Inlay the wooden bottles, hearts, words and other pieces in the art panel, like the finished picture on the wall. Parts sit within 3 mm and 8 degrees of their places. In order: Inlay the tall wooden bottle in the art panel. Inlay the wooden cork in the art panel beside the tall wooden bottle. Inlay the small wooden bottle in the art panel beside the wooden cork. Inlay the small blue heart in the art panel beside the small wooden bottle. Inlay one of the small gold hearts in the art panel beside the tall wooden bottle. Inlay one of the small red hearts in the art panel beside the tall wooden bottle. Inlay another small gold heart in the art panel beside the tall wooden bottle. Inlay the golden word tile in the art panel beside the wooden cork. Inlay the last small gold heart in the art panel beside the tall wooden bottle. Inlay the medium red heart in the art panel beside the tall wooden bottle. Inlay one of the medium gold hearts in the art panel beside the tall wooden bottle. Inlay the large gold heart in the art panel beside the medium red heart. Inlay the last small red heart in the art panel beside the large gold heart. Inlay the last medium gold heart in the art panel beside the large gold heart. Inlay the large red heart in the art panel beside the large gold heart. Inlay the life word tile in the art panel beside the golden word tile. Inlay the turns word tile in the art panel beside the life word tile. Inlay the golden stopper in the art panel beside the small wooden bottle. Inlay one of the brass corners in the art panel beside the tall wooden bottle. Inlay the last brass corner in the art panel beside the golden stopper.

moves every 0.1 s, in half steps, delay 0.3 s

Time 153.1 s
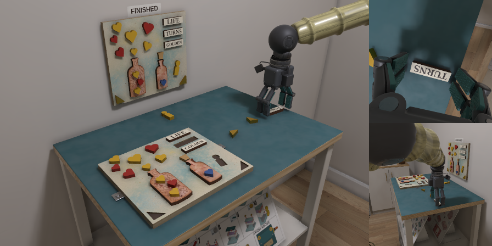C528 R574614488500600500584500554092e689526497

hold
R501498498
R501488498
R498476499
R497466497500504500500e503494497
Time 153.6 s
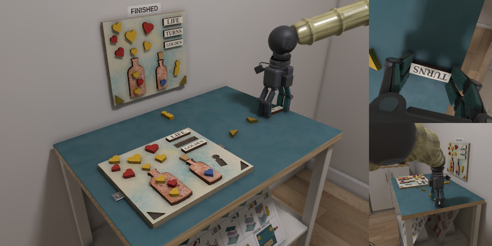C528 R573615488500600500584500554076e689526497

R492462493500510500500
R474466482500524500500
R455472469500540500500
R442480459500556500500e435456494
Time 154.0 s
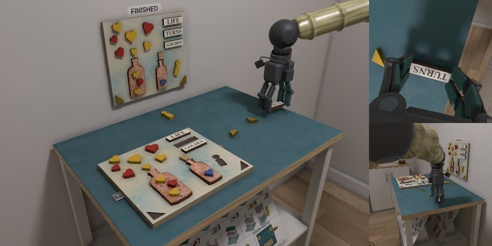C528 R573609487500600500586500552076e690525496

R438488456500568500500e425456493
R438496458500574500500e424454489
R438500458499576502500e423454485
R438500456501576503500e422454480
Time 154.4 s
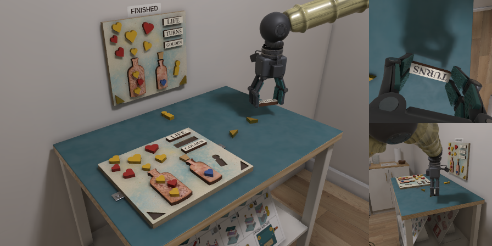C528 R561603479500600500599500512076e676514495

R438498456502576501500e421454478
R438498458500576500500
R438500458499576502500
R438500456499576502500e423458466
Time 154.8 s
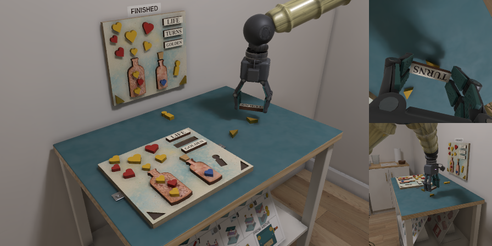C528 R547603470500600501590500455076e658504490

R438498456499576502500e422462461
R438498458499574502500e421462457
R438498458500576500500e423462451
R438498456500576500500e422462447
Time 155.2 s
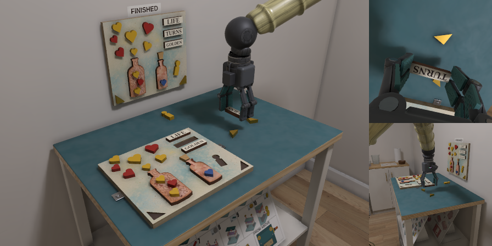C528 R535603462501600500556500417076e644496485

R438500456499574502500e424464443
R438500456499574502500e427466440
R440500458500576500500e426470435
R438500458500576500500e427474431
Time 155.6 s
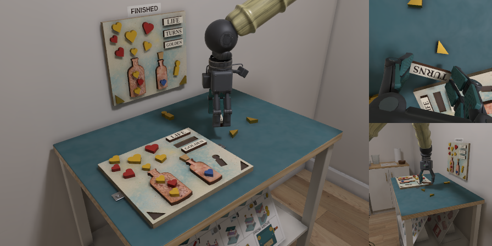C528 R521603452501600500501500400076e626488474

R438500458501572503500e430478430
R443504459501562503500
R452508466499548502500
R469516478500530500500
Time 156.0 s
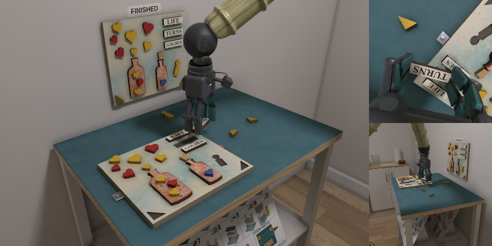C528 R506604442501600500440500420076e605480456

R486518491500514500500
R497516497
R501512498
hold
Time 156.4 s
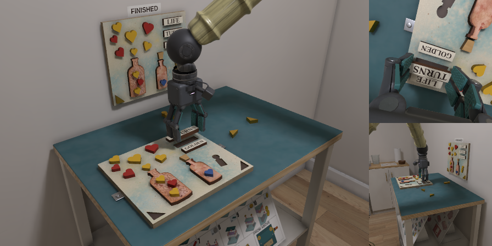C528 R498606437501600500422501437076e596479448

hold
hold
hold
hold
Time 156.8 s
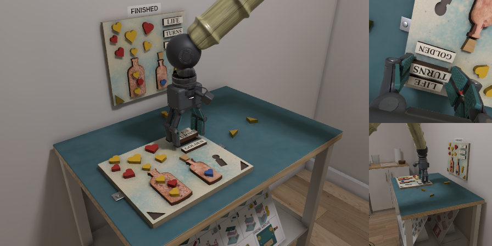C528 R498608437500600500422500437076e595480447

R500506500
R500510500497500501500
R500512500
R500512500
R500512500
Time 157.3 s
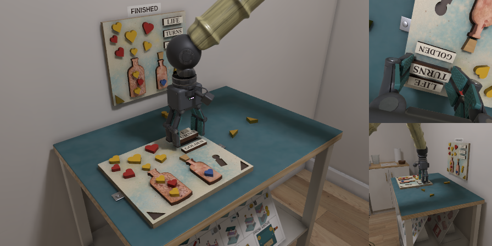C528 R498609437500600500422500437076e594480447

R500512500e496506505
Re498506506
R500506500
hold
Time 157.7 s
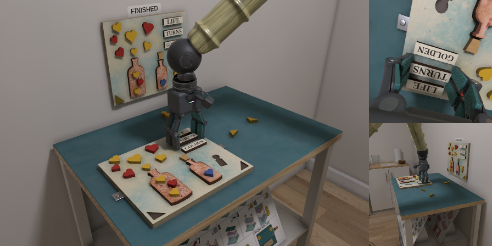C528 R498612437500600499422499437076e594481448

hold
R501502498499500502510
R501502498500500500504
hold
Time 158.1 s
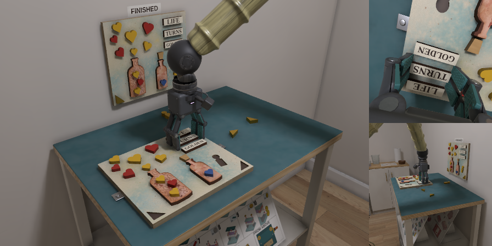C528 R498612437500600499422500437076e593482449

hold
hold
hold
R500494500
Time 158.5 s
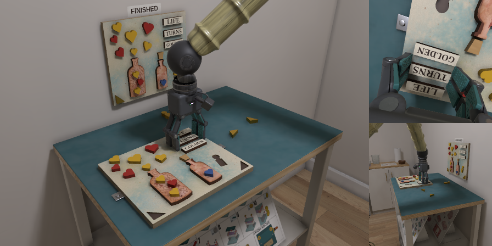C528 R498613437500600499422500437080e593482448

R500484500
R499474502
R498468506500498500500
R492468519500498500461
R486474540500498500500e512508523
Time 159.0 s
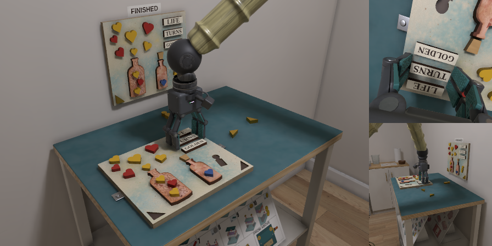C528 R498611437500600499422499437080e594481448

R479484561e507520531
R476492578500498500500e500528534
R471496585e496532534
R471498585e492534533
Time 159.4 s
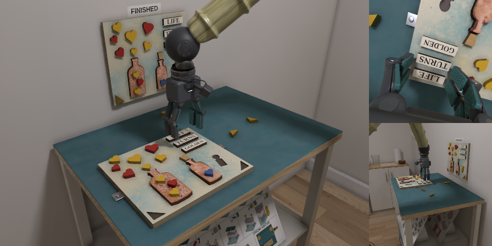C528 R497604441500600499423499436066e597481450

R471500587502498501500e490536532
R471502587e489538530
R474506578
R477508566502498501500
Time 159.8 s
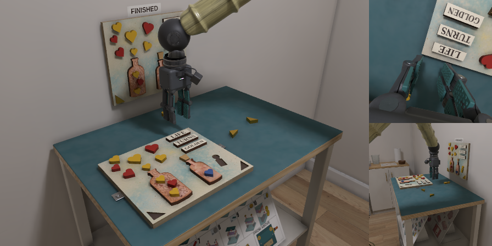C528 R491603459500600499424499436041e596488458

R485512548
R492516525502498501500
R497516510
R497514501
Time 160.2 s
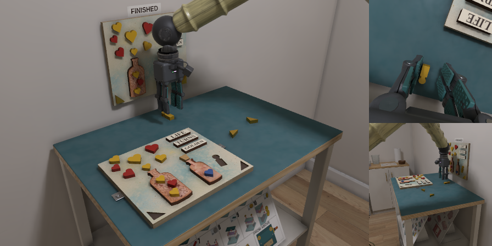C528 R485604477500600499425500434041e593496464

R498510499
R501504498
hold
hold
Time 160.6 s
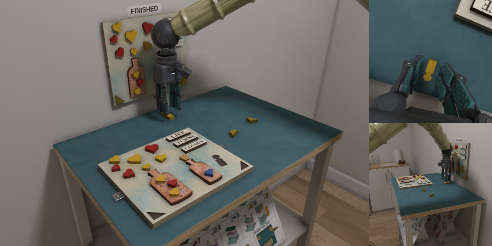C528 R484608481500600500425500434041e592499465

hold
R498512499500500500493
R499522497
R501522498
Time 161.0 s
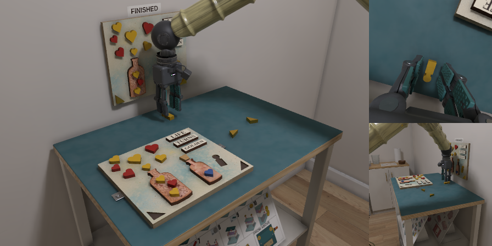C528 R484608480500600500425500434041e592499465

R500514500e498512508
R500508500
hold
hold
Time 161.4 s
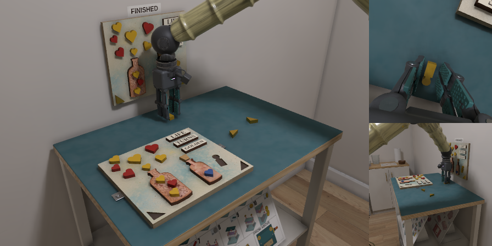C528 R484612480500600500425500434034e591500465

R501500498500500500476
hold
hold
hold
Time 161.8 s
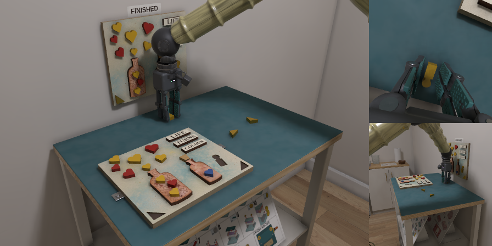C528 R484613480500600500425500434034e591501466

R498498499
R498488499
R501478498
R503466497500504500500
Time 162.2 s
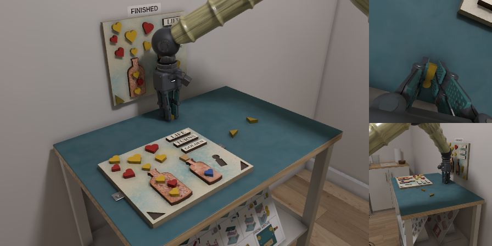C528 R484613480500600500425500434017e591501466

R505460489500506500500
R515462471501508498500
R525472453501508498500
R535482433500508500500e527458481
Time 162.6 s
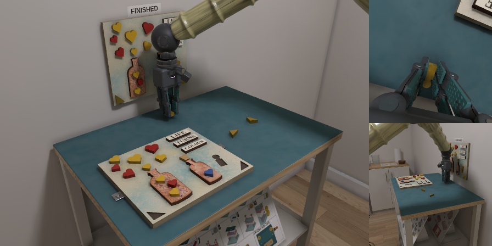C528 R484608480500600500424500435017e592497464

R543490421498508499500
R544494417498506499500
R545498416498506499500
R545500416500508500500e519460466
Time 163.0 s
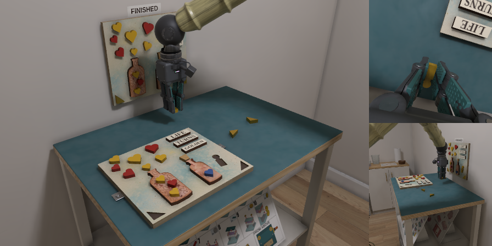C528 R490603468500600500420500440017e598488459

R544500417500508500500e519462466
R544498417498508499500e516462463
R545498416498508499500e514464460
R545498416499508497500e513466458
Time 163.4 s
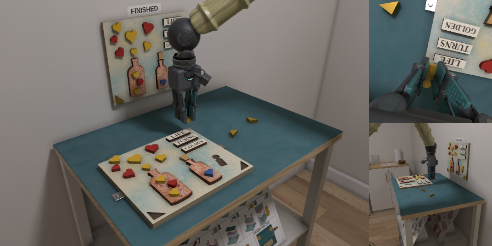C528 R500602450500600501417500444017e602478451

R544500417499508497500e512466455
R544500419498506499500e510468455
R544502419500506500500e510470455
R537506428500508500500e505476458
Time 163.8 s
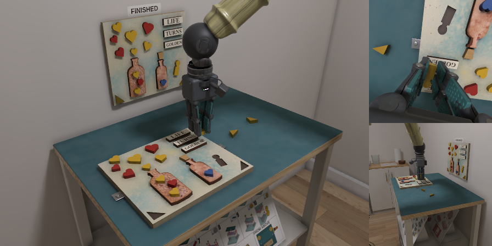C528 R509602433500600500414500449017e604471443

R528510444498508499500
R518514468498508499500
R509518486498508499500
R504516495
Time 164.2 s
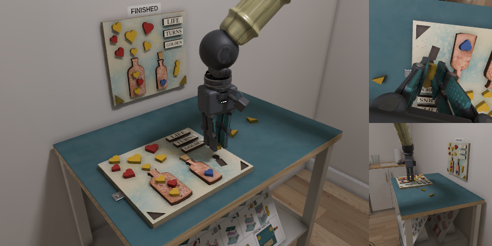C528 R518603416500600501411500454017e606464432

R499512497
R498506499
hold
hold
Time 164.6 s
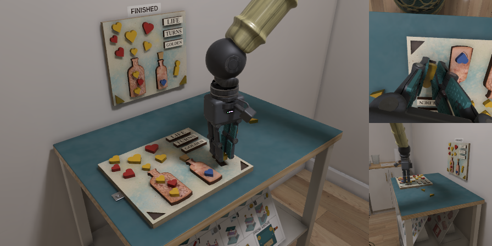C528 R521607411500600500409500458017e604464429

R502504501502500501500
R502510501
R501512498501498503500
R500512500
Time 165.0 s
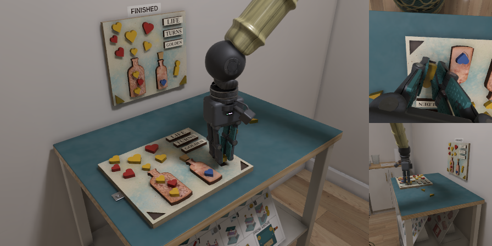C528 R521607411500600500409500458017e604464429

R500512500500500500500
R501510498
R498508499
hold
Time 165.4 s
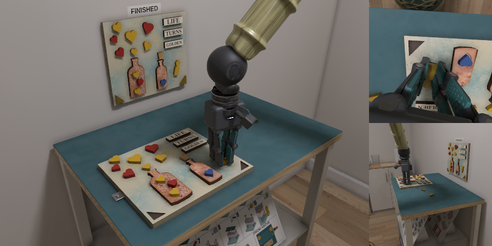C528 R521610411499600501409500458017e602464428

hold
R500510500
R500514500
R500518500
R500522500
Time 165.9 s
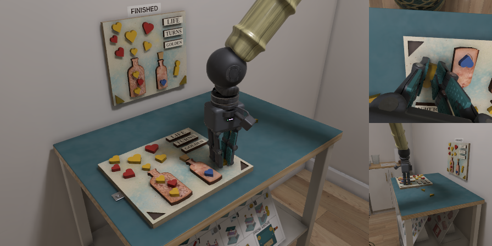C528 R521611411500600501409500458017e601465427

hold
hold
R500516500
R500508500
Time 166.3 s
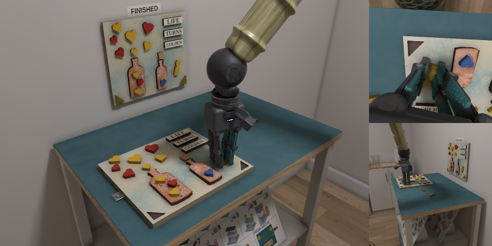C528 R521611411499600501409500458017e601465427

R500502500
R500498500e501502509
hold
hold
hold
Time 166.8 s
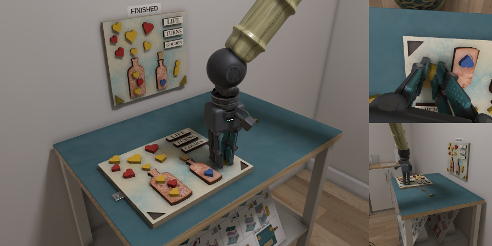C528 R521611411499600501409500458017e601464427

R500500500
R500504500500500500511
hold
hold
hold
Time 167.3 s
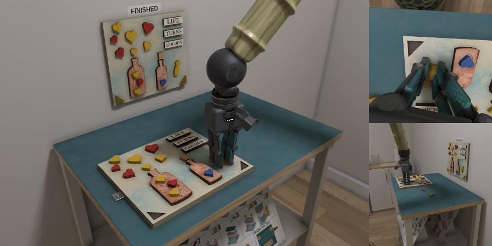C528 R521611411500600501409500458017e601465428

R500500500
R500490500
R500480500
R501472503500504500500
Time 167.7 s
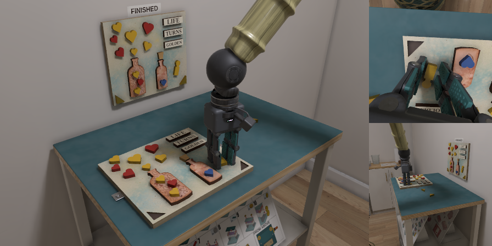C528 R521611411500600501409500458028e601465428

R503472509500510500513
R508478530500522500500
R513484552500538500500
R521490575500556500500e527490502
